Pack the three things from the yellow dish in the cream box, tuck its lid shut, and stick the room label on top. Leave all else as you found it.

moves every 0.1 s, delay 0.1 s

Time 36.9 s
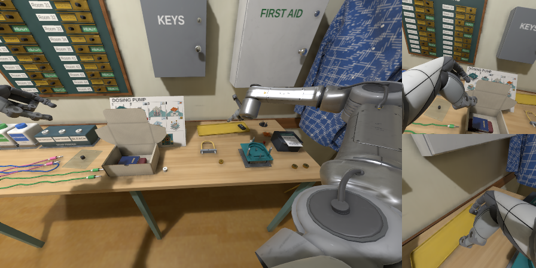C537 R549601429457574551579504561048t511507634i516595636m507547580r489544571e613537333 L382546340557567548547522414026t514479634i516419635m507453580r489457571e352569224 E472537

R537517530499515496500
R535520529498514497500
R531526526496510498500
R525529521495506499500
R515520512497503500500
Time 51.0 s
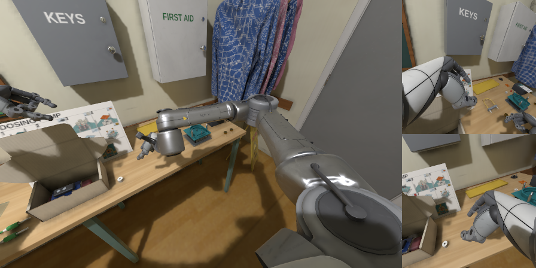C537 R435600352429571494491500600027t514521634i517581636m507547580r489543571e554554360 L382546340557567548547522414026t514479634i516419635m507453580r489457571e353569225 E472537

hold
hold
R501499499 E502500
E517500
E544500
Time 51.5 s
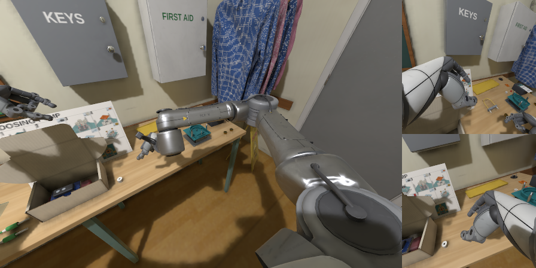C537 R435600352429571494491500600027t514521634i517581636m507547580r489543571e553554359 L382546340557567548547522414026t514479634i516419635m507453580r489457571e353569224 E472537

E578499
E608499
E629498
E635499
E628499
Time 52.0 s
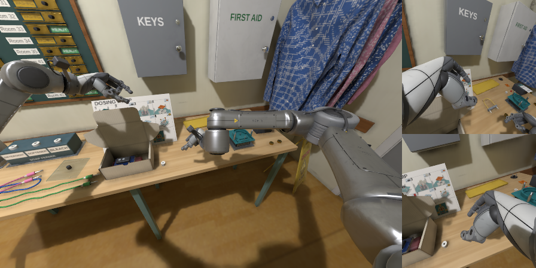C537 R492601368433571523533500595027t514521634i517581636m507547580r489543571e603554327 L438546379572567520508522403026t514479634i516419635m507453580r489457571e365569285 E496536

E605499
E572499
hold
hold
hold
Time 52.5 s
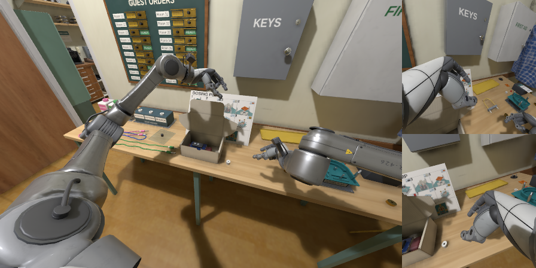C537 R564601354454571554576500565027t514521634i517581636m507547580r489543571e639555262 L523546390572567482457522412026t514479634i516419635m507453580r489457571e412569346 E526536

hold
hold
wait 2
R499496519500496500500t501504500i500495500 L491503510500498502500t501496500i500503500
R498493540500492500500t501507500i499494500 L481508522500495504500t501495500i500505500
R497492548500490500500t502510500i500493500 L477511527499494504500
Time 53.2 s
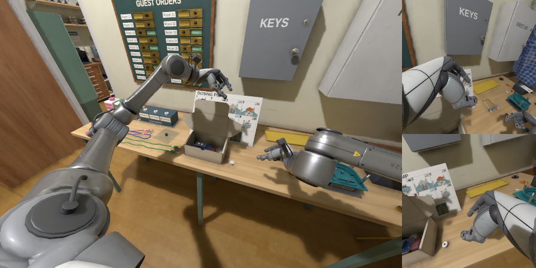C537 R566600356454571554575500566025t514521634i517579636m507547580r489543571e638554261 L524547391571568481457521412025t514478634i516420635m507453580r489457571e413569347 E527536

R497491548500490500500t501504500i500493500 L476511527499494504500t501496500i500504500
R498491547501490500500t501504500 L477509526499495505500i500504500
R498490546501490500500t500503499i500495498 L478508525500495505500t501497500i500504500
R499491545501491500500t501510498i501489497m500500497r500501498 L479509524500494505500t501497500i500505500
R499491542501492500500t500501500i499500500m499500500r500501500 L481509522500494504500t501497500i500505500
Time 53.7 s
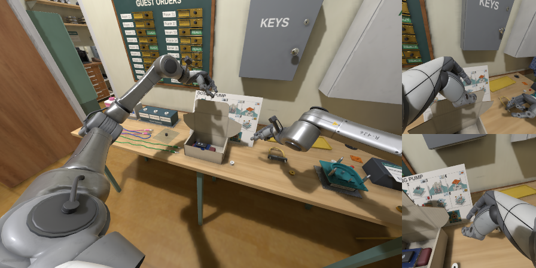C537 R563596382445571543562500579011t515531634i517569635m507547580r489543571e630551272 L511553406567573487464516408016t515472634i517427635m507453580r489457571e409567345 E527536

R499494527501495500500 L488505514t501497500i500505500
R500497510501498501500i499505501m500500502r500500501 L495501505500499501500t500497500i500505500
R501498501 Lt500497500i500505500
Ri500501500 Lt500497500i500505500
Lt500497500i500505500
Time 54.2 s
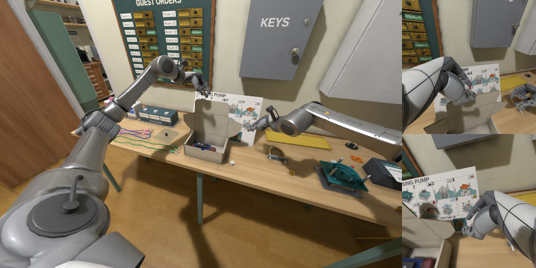C537 R563594394441571539555500584010t515532634i516569635m507547581r489544571e624551279 L505556413565575490469514406007t516467634i517434636m507453580r489457571e408566345 E527536

Lt501497500i501505500
Lt501497500i501506500
Lt501497501i501506500
L502498497t500497501
L503498497t501496500
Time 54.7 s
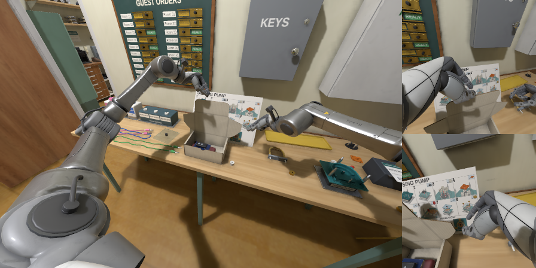C537 R563594394441571539555500583010t515532634i517569635m507547581r489544571e624551279 L505556413565576490469514406000t516463634i518442636m507453580r489457571e408566345 E527536

Lt501494500
R500499498 Lt501494500
Lt501495500
Lt501490496i502511496m500500499r500500499
Lt500496498i500505498m500500497r500500497
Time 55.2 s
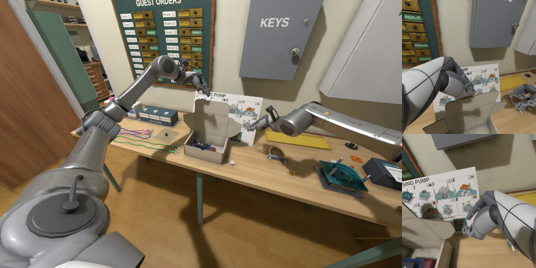C537 R563594394441571539555500583010t515532634i517569635m507547581r489544571e624551279 L506556413565576490469514406000t517457635i518443636m507453580r489457571e408566345 E527536

Lt500496498i500505498m500500497
Rt500499500i500502500 L501501498m500500497r500500497
L501513498i501505499m500500497r500499498
L501522498m500500497r500499498
L499518495
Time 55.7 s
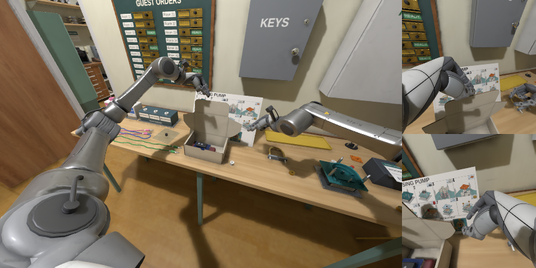C537 R563594394441571539555500583011t515531634i517570635m507547581r489544571e624551279 L506559413565576490469514406000t517457634i518444636m507453576r489456567e408567344 E527536

L497509490
L496504485i501506498m500500499r500500499
L495503483t501493498i501508497m500500501r499500500
L494505482501500501500r500500501e490506493
L494507481502500500500i501508497
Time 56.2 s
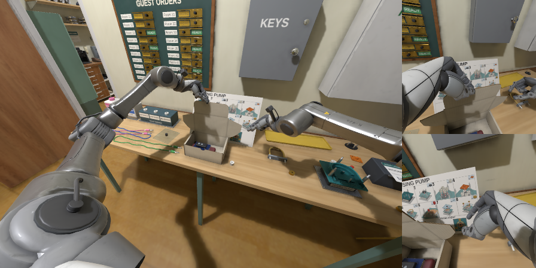C537 R563594394441571539555500583012t515531634i517571635m507547581r489544571e624551279 L504564408565575490469515406000t517456634i519446635m507453574r489456566e403570341 E527536

L493510479502500500500m500500501r500500501
L493513478502500500500
L494518480502500499500t501492498r500500501
L494522483503501499500t501492498
L496526486503501500500
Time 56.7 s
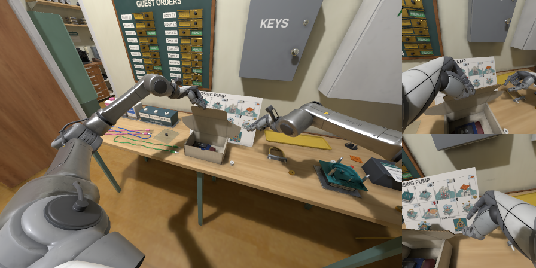C537 R563594395441571539555500583012t515531634i517571635m507547581r489544571e624551280 L501567398567574495470520407000t517457635i519448634m507453576r489456567e393573335 E527536

L497526489503500500500
L497524490504500499500t501492497
L498524492504500499500t501493497
L499525496504500499500t501492497
L501521499503500499500t501491497i501505498
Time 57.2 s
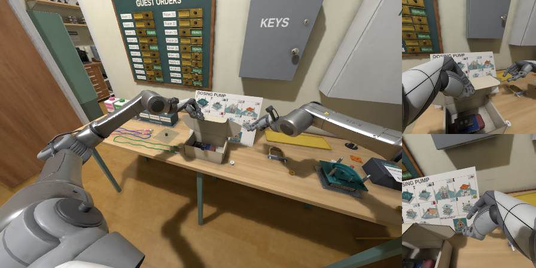C537 R563594394441571539555500583012t515531634i517571635m507547581r489544571e624551279 L499580392568573500470527409000t517457635i519449634m507453576r489456568e387579326 E527536

L501506500501500500500t501489497i501506498
L501489500499500501500t501488496i501508497r500500499
L501474501498500501500t501487496i501510497m500500499
L502464503497500501500t501489496i501508497
L504457509496500502500t501490497i501506498
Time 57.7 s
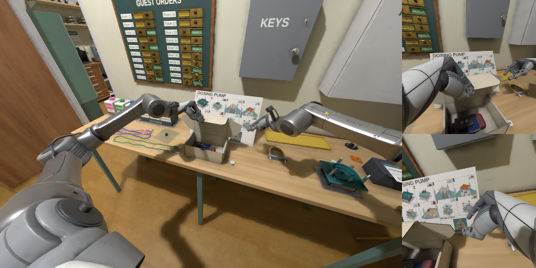C537 R563594394441571539555500583012t515531634i517571635m507547581r489544571e624551279 L499580392568573500470528409000t517458635i518447635m507453576r489456567e387579326 E527536

L505458512496500502500t501494499i500501500m500500501r500500501e519482521
R501499499 L504472507t501495499i500499500m500500502
L502488502t501496499i500499500m500500503r500501502
Lt501497499i500498500m500500503r500501503
hold
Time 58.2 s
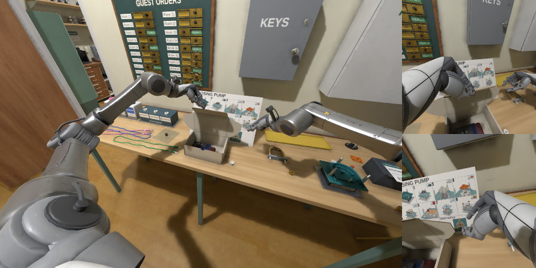C537 R563594394441571539555500583012t515531634i517571635m507547581r489544571e624551279 L501564396566575496469523408000t517459635i518447635m507453577r489456568e393571334 E527536

L500499498m500500502
Lr500500501
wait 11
Li500497501
Lt501497499
hold
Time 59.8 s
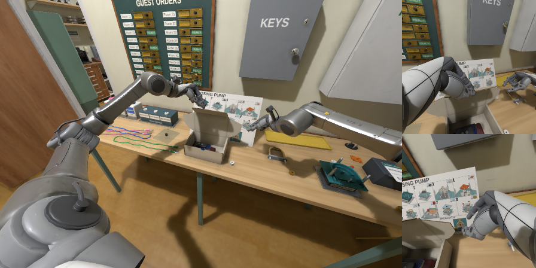C537 R563594394441571539555500583012t515531634i517571635m507547581r489544571e624551279 L501564397567575496469523408000t517459635i519446635m507453580r489457571e393571334 E527536

Lt501494498i500503499m500500499r500500499
R500499498t500501500 L499499499t501493498m500500497r500500498
R497499491 L486499507499499500500t501497499i500500499m500500498
R493499482t501508498i501493498m500500498r500500499 L469499517497497500500t499504499i499491501m500500501r500500501
R490499478t500501500i500499500m500500499r500499500 L459500522496496499500t498510499i498485500
R490499478t500504499i500497499 L458502523496496499500t499510499i498483501m500500502r500500502
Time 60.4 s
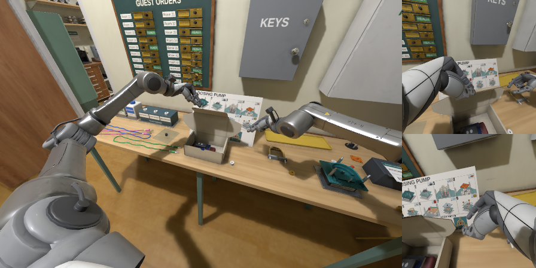C537 R561594391441571539555500583008t516533634i517569635m507547580r489544571e625550277 L494564400567574496471521406000t517460635i518446635m507453578r489457570e390570331 E527536

R494499488t500510497i501491497m500500498r500500497 L459505524495495499500t499507500
R499499502t499498501i499501501m500500501r500501500 L460507525495494500500i499496499
R501500513t500501500i500499500m500500501r500501500 L462511525495494500500
R503500519t499492502i499506502r500500502 L465516525495495499500t500499500
R500499518 L473526524495494499500
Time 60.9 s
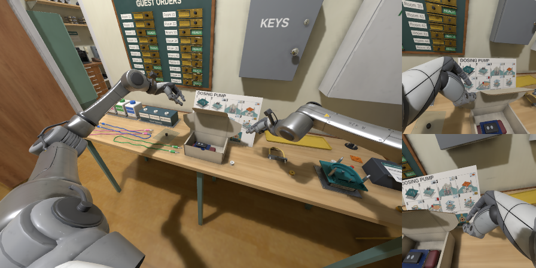C537 R559594389441571539555500583003t516537633i517565634m507547580r489544570e626550277 L471568414569573495481512403011t515469634i516430635m507453580r489457571e386571328 E527536

R496498514t499496501 L483535521495494500500
R492498509 L493541516495494500500
R491498505 L501543512495494500500e512523503
R490499503 L511536506497495500500e512519504
R489499503 L519524500498496500500e510512504
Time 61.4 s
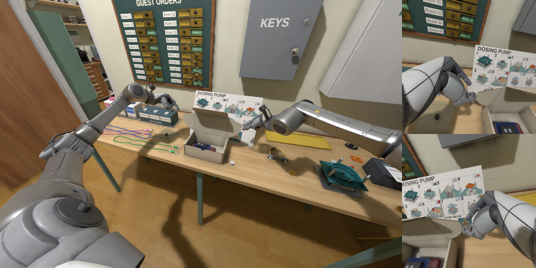C537 R556594396441571539555500584009t516533634i517568635m507547580r489544571e620551282 L463587425570571495491502400010t516468634i516431635m507453580r489457571e389579328 E527536

R488499502 L523511494
R489499502 L524502491
R493498501 L516498492
hold
R500499498 L501498498
